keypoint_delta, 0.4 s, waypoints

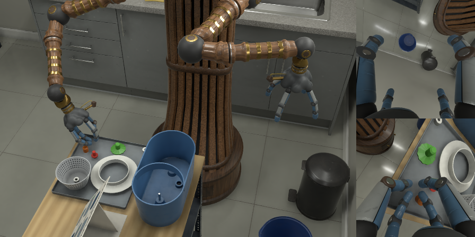R -459 1588 1433, 46 85 -23, -45 0 -89, 28, tips 0 -24 179, 24 0 178, 0 24 179, -24 0 179. L 435 1289 1339, -1 100 -2, -77 0 64, 195, tips 0 110 179, 110 0 179, 0 -110 179, -110 0 179. Base. Camera 1638, -2 71 70, 100 3 0

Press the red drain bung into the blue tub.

R499475498500500482482500482t500500500i500500500m500500500r500500500 L500500500 B500500500
